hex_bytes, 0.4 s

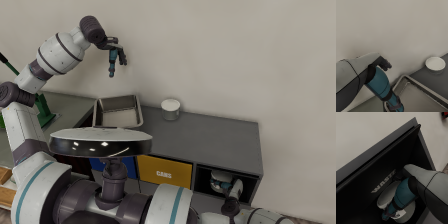R 282 971 687, -38 40 83, 91 0 42, 103, tips 20 -2 155, 29 124 155, 4 119 156. L -265 476 1002, 0 100 0, -26 0 -97, 119, tips 21 14 152, 30 -130 154, 6 -130 154. Camera 1721, -1 61 79, 100 1 0

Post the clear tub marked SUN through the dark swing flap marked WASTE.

84C8B18EC7F180180B429800800800800800800800800800802800800800800801000800800800800800800800800800
